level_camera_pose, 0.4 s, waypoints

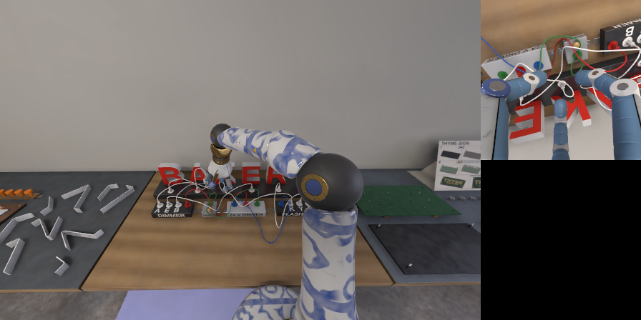R -87 472 484, -13 98 14, -73 -19 65, 41, tips 0 -28 147, 25 14 146, -25 14 146. Base. Camera 718, 0 58 82, 100 0 0
R478618371487598514427481565041t500500500i500500500m500500500 B500500500

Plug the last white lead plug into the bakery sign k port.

R478618370487598513427482565041t500499500
